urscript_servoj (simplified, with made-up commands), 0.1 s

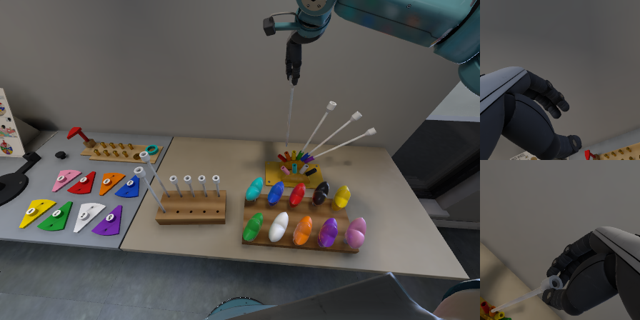R joints 113 42 -92 90 68 -89 60, 578 -273 408, -4 -13 -99, 96 -28 0, 12, tips 15 31 124, 24 58 125, 6 56 125. L joints 114 44 -44 90 63 -105 32, 508 300 656, 35 0 -94, -94 0 -35, 36, tips 15 -21 124, 24 -72 125, 7 -72 125. Torso joints 370. Base. Head -13 48. Camera 125 -18 625, 65 -15 -74, -23 -97 0
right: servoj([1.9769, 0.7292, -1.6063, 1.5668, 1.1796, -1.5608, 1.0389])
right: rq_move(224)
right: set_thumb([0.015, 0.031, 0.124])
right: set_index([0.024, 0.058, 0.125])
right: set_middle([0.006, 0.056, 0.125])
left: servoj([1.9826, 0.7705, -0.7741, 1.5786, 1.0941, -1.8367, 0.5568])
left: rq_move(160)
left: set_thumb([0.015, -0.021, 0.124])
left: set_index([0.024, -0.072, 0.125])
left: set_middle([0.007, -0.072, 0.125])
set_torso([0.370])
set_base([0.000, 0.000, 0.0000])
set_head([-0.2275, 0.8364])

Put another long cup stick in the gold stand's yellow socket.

right: servoj([1.9335, 0.7702, -1.6192, 1.5493, 1.1358, -1.5088, 1.0127])
right: rq_move(255)
right: set_thumb([0.015, 0.041, 0.121])
right: set_index([0.023, 0.053, 0.123])
right: set_middle([0.006, 0.051, 0.122])
left: servoj([1.9824, 0.7712, -0.7740, 1.5780, 1.0942, -1.8365, 0.5560])
left: rq_move(161)
left: set_thumb([0.015, -0.022, 0.124])
left: set_middle([0.006, -0.072, 0.125])
set_base([0.000, 0.000, -0.0001])
